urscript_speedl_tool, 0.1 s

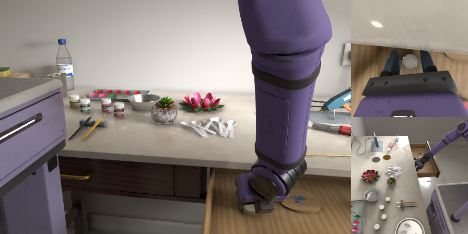R 174 405 648, -5 74 67, 100 -1 8, 47. Camera 435, 0 31 95, 100 0 0

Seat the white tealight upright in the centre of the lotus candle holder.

speedl(in_tool([0.004, -0.001, -0.002, 0.00, 0.00, 0.00]), a=5)
rq_move(173)
